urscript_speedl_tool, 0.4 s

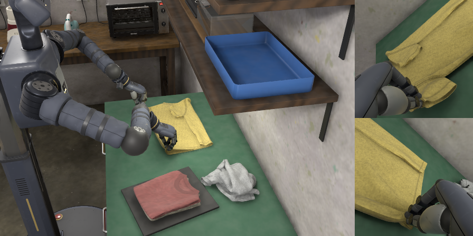R -64 1015 1284, 0 100 0, 98 0 22, 0, tips 14 43 125, 21 49 125, 4 52 126, -12 47 122, -28 49 109. L -207 978 1554, 0 100 0, -98 0 -21, 0, tips 14 -41 126, 19 -52 126, 4 -51 126, -13 -47 122, -28 -49 109. Base. Camera 1856, -1 56 83, 100 2 0

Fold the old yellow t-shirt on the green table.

speedl(in_tool([0.001, 0.014, -0.019, 0.00, 0.00, 0.00]), a=5) # right
rq_move(255) # right
set_thumb([0.000, 0.000, 0.000]) # right
set_index([0.000, 0.000, 0.000]) # right
set_middle([0.000, 0.000, 0.000]) # right
set_ring([0.000, 0.000, 0.000]) # right
set_little([0.000, 0.000, 0.000]) # right
speedl(in_tool([-0.001, -0.053, -0.054, 0.00, 0.00, 0.00]), a=5) # left
rq_move(255) # left
set_thumb([0.000, 0.000, 0.000]) # left
set_index([0.000, 0.000, 0.000]) # left
set_middle([0.000, 0.000, 0.000]) # left
set_ring([0.000, 0.000, 0.000]) # left
set_little([0.000, 0.000, 0.000]) # left
set_base([0.000, 0.000, 0.000])
